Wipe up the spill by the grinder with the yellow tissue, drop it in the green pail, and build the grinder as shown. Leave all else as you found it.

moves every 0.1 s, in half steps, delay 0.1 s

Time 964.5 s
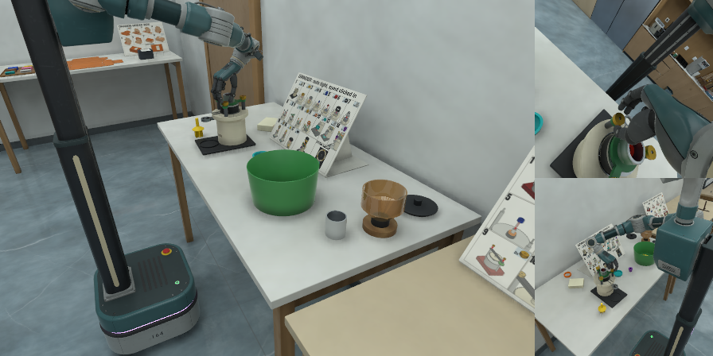C529 R456600587490599493423487438024t515528625i524568625m506567625r490540566l478539560e459530535

R499506498i500493500m500495500
R500502500499508498500t501504499i499499500m500498499
R500504500499530498500t501513496i499497498m500495497r500500498l500500498
R499504498499556498500t502520493i498493497m499491496r500500497l501500497
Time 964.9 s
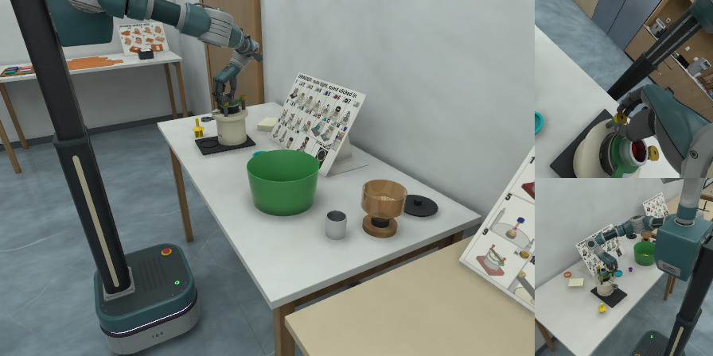C529 R456601587490599493418487445019t515531625i524565626m506565626r490540565l478539559e460531534

R498502496501582497500t502521492i498490496m499489495r500500497e517516424
R496502496501602497500i498489497m499488495r500500497l501501497
R494500496500610500500r500500497e514518378
R494500496500612500500m500489496r500500497l500500498
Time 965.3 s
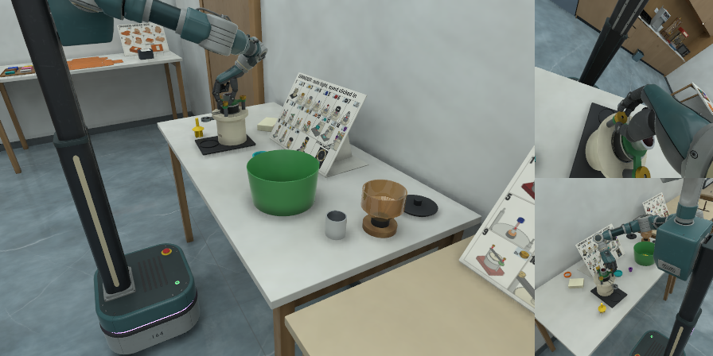C529 R456600586488599501401488508017t514532624i524564625m505564625r490540561l479540555e463534514

R495500498499612498500t503521493r500500497l500500498
R495500498499610498500e489506376
R495500498502604499500r500501497l500501498
R495502498502596499500e489484412
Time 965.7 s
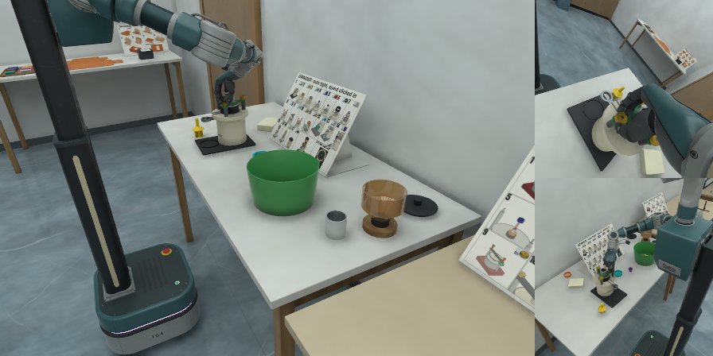C529 R456600586492599507428489569017t515531624i524564625m506564625r490540559l479540553e462536494

R496502500499586498500
R496502500500576500500r499501499l500501499e489492452
R494502501502568499500e471530456
R494502501502566499500e454562463
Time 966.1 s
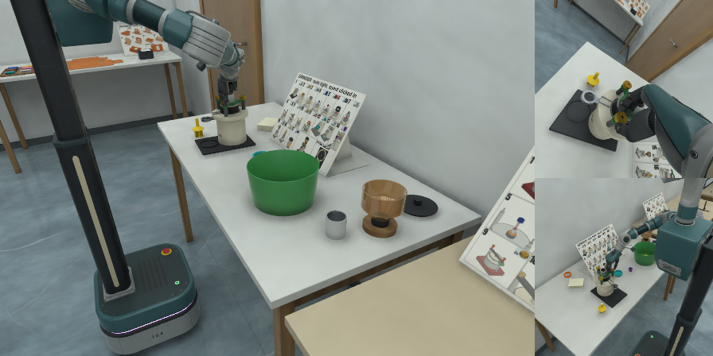C529 R456600586498599511484489598017t515531624i524564625m506563625r490542557l478542552e459535478

R495502503499570498500r500502499l500500499
R495502503499576498500
R493502504499582498500
R494502505499594498500
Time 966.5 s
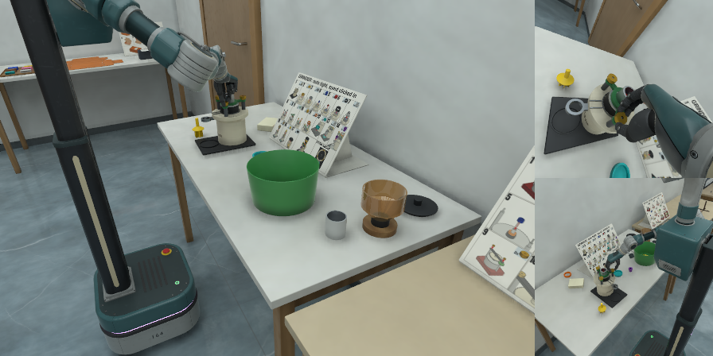C529 R455600586504599511536489593017t514531624i524563625m506564625r490543556l478542551e448550475

R496502504500606496500
R496500506500612496500
R496500506498608496500
R496500506498594496500
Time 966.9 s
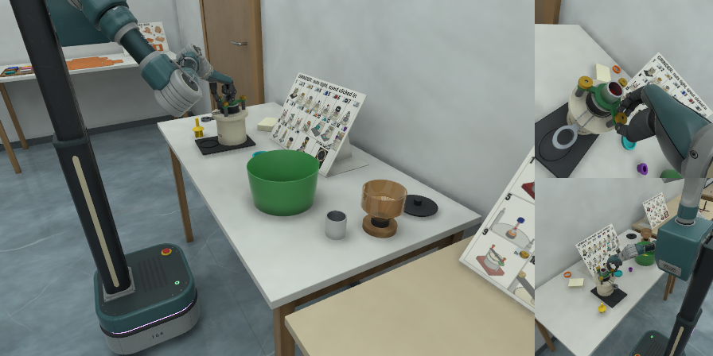C529 R456600586510599505590488542017t514531624i524563625m506563625r490543556l478542551e434569491

R496500504498572496500e460536581
R497500504499540498500
hold
hold
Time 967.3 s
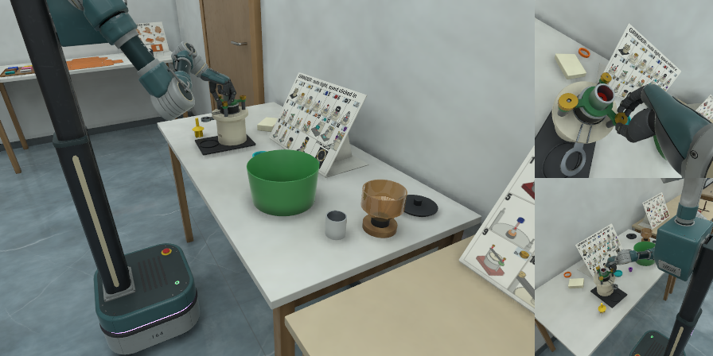C529 R456600586512599501599488511017t513531624i523563625m505564625r490543556l478542551e428574501

Rt503514496i499494498m500493497
R498496501t501503499i500499499m500498499
R498488501500494500500t500499500i500501500m500501500
R498478501502488499500t500499500i500501500m500501500
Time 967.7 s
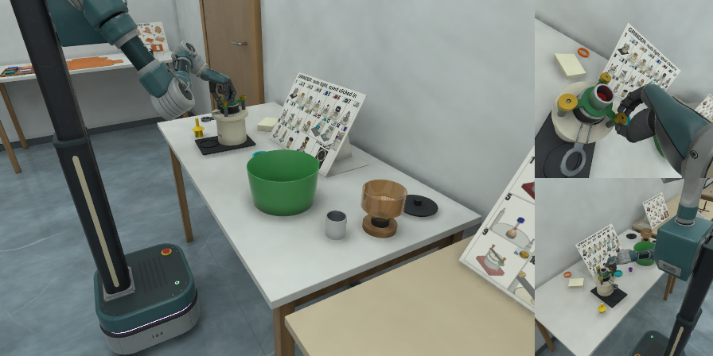C529 R456599586512599501599488513020t513529624i524564625m505565625r490543556l478542551e429573501

R496474502502482499500t500499500i500502500m500502500
R497478499500474500500t500498500i500503500m500503500
R499488498498458501500t501495500i500505500m500504500r500500503l500499501
R499494498501440502500t501495500r500498506l501498505e540462433
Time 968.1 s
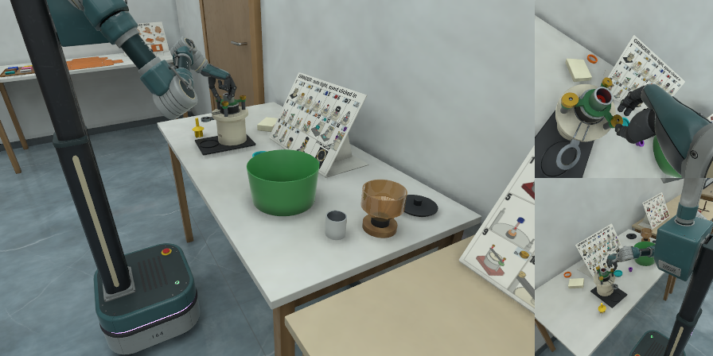C529 R456595586512599503594488532025t513527624i524567625m505568625r490543556l478541551e433571496

R499500498501420502500t501497500m501502500r500497507l501499504
R500500496501406502500t501499500r500499504l501499506
R500500496502400504500r500500502
R499500498502400504500r500500502l500499504e563404439
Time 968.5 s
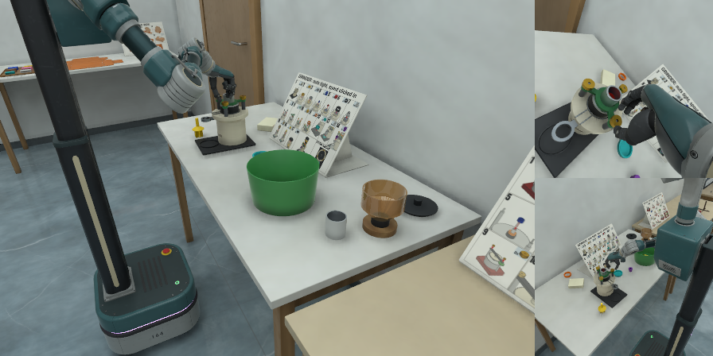C529 R456595586507599509556489582030t515524624i524570625m506570625r490541563l479539557e443557479

R500500500502406504500r500500502l500500502
R502498499502416504500
R502496499502422504500r500499501
R503496501502426504500r500499501
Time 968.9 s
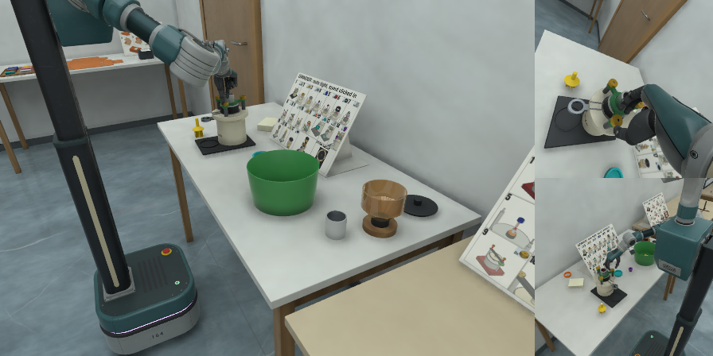C529 R455595586500599511496489599030t515524624i524570625m506570625r490541565l478539559e455540475

R501498502502428504500
R499500503501420502500
R499498503501410502500
R500498504502402504500
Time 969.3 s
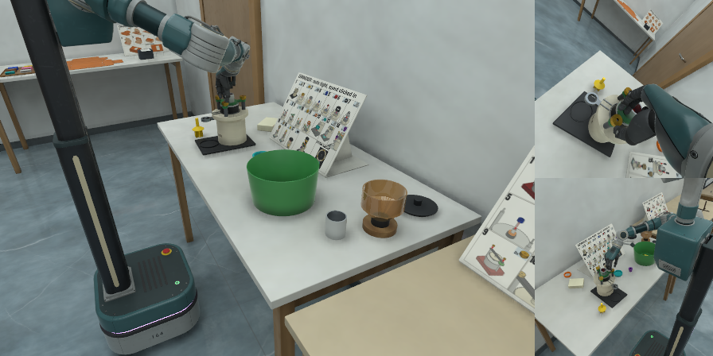C529 R456595586495599509450489586030t515524624i524570625m506570625r490540566l478539559e459536481

R498498505502400504500
R498500505501398502500
R498498505498396501500
R497498504498396501500e503480626
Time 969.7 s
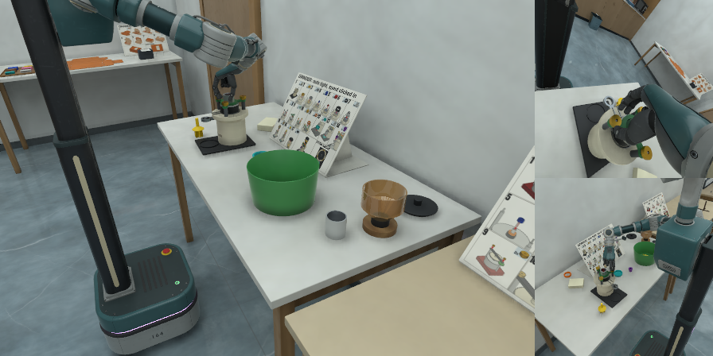C529 R456596586488599503403488522030t515524624i524570625m506570625r490540566l478539559e462537507

R497500504498398501500
R499500503498406501500
R496498502497418499500e489470589
R498506501497436499500e490466568
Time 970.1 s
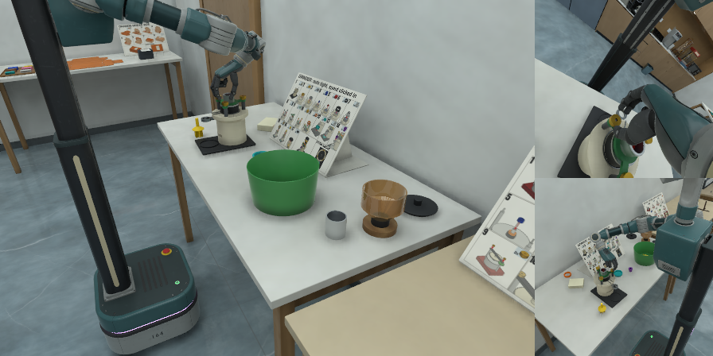C529 R456596587488599496411487456030t515524624i524570625m506570625r490540566l478539559e461532528

R500522500498456496500
R499528498499474498500t500506500i500496500m500494500
R497522499t500511500i500490500m500489500
R497512499i500489500m500493500
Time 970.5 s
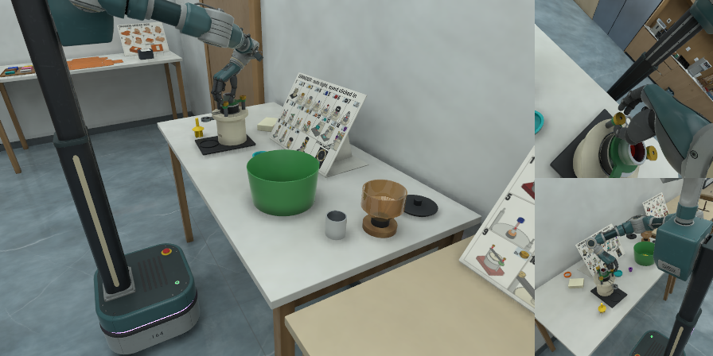C529 R456600587490599493423488438021t515529624i524566625m507566626r490540566l478539559e459531535

R498504501499502498500t501502499i500501500m500499499
R498502501499518498500t501510496i499499498m499496496r500500498l500500498
R498504501499542498500t502518493i498495497m499492495r500500497l501500497
R496502497500570500500i498492497e516514443
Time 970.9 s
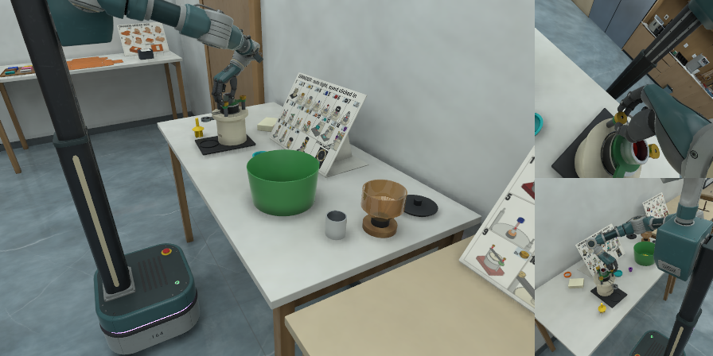C529 R456601587490599493415488449018t515532623i524566625m506565624r490540564l479539558e460532532

R496500496500592500500t502517495i498490498m500489497r500500497l501501497
R496500496501606497500r500500497
R494500496499610498500t501517494m500490497l500500498e510518374
R495500498499610498500r500500497l500500498
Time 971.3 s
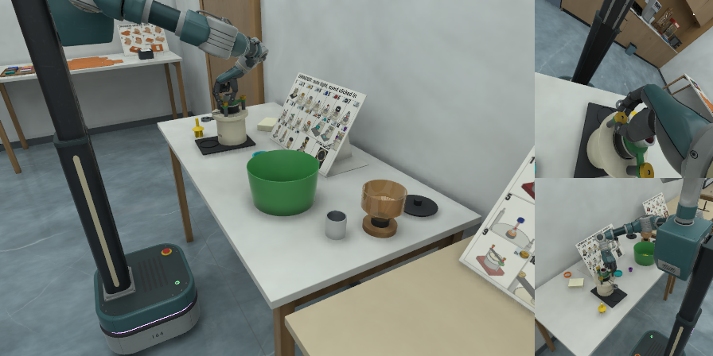C529 R456601586489599502402489518017t515531624i523564625m506564625r490540560l479540555e463535510

R495500498500610500500
R495500498502606499500r500501497l500501498e487500381
R495502498501598497500
R496502500499590498500
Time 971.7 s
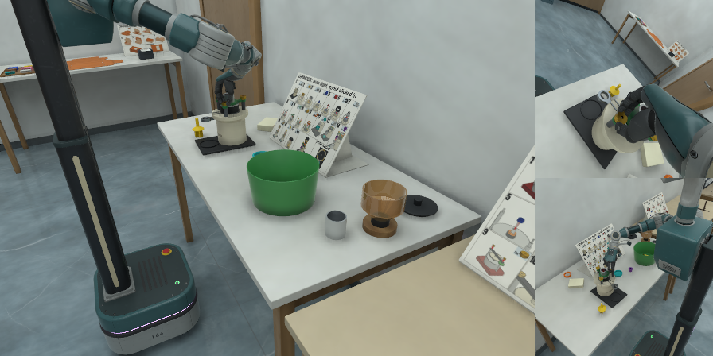C529 R456600586493599509441489580017t515532624i523564625m506564625r490541557l478541552e461535487

R496502500499582498500i499492497r500501499l500501499
R494502501501572497500e481508454
R494502501501566497500e462546461
R495502503501568497500t502518494m500492497r499501499l500500499e449570470
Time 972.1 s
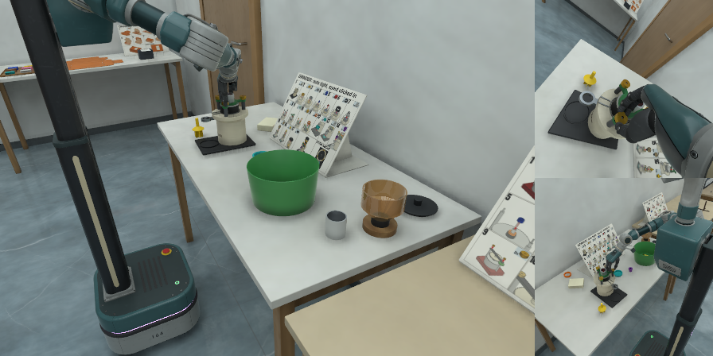C529 R455600586499599512491488599017t513531623i523563624m507564625r490542557l478542551e457538477

R495502503499574498500
R496502504499578498500
R496502504498588496500
R496500504498602496500
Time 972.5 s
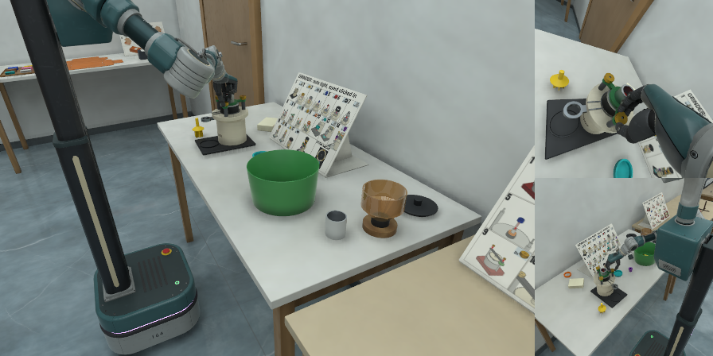C529 R455600586504599511537488592017t514531624i523564624m507564625r490542556l478542551e448549475

R496500506498610496500
R496500506498610496500
R496500506498598496500e440564602
R496500506498582496500
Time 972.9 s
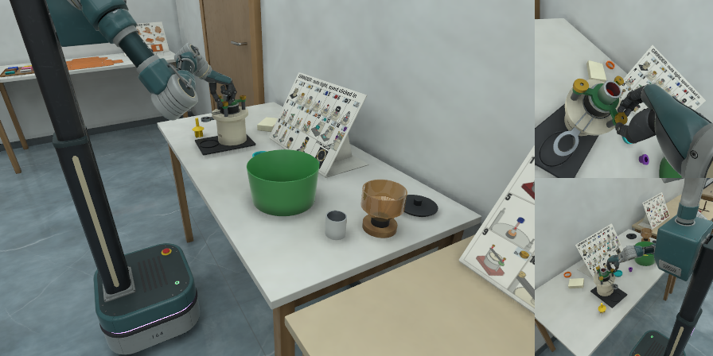C529 R456600586511599505594488533017t513531624i523563624m507564625r490542556l478542551e431572494

R497500504496552497500t505519494m499491497r500501500
R496500502497522499500
hold
hold
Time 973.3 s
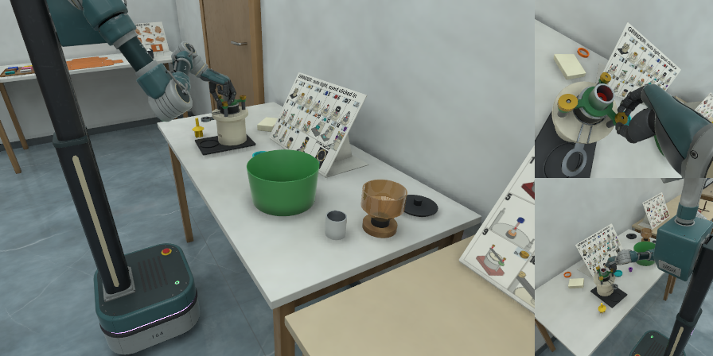C529 R456600586512599502599488510017t514531624i523564624m506564625r490543556l478542551e427575501

R497498504t503516495i499494498m500492497
R497496504499498498500t501507498i500497499m500497499
R498488501499494498500t500499500i500501500m500501500
R498478501500488500500t500499500m500501500
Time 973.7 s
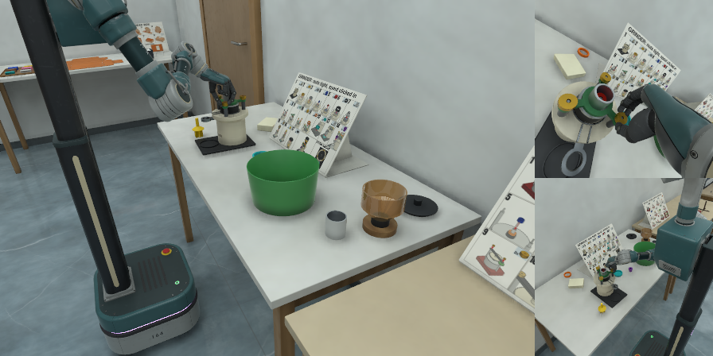C529 R456600586512599501599488512019t515530624i524565625m506565626r490543556l478542551e427574501

R498472501500480500500t500498500i500501500m500502500
R498476501500472500500t500498500i500503500m500503500
R497486499500458500500t500495500i500504500m500504500r500500503l500499501e533474454
R499496498501440502500i500503501r500498506l501498505
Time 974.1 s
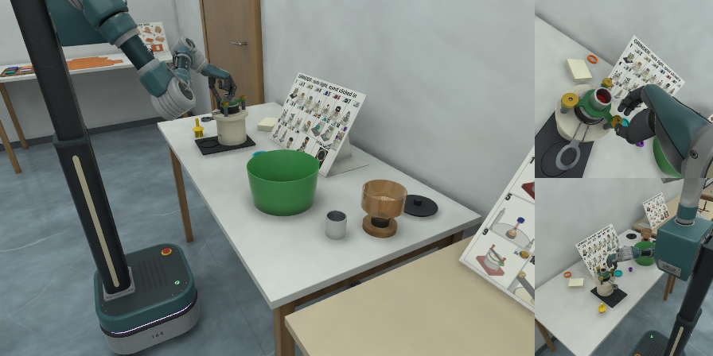C529 R456595587512599503595488528023t514528624i524566624m506567625r490543556l478542551e430573498

R500500496501420502500i500502501m501502500r500499504l501499504
R498500496501406502500t501498501r500498505l501499506
R499500498501400502500r500499504e563414421
R499500498500400504500r500498503l500499504
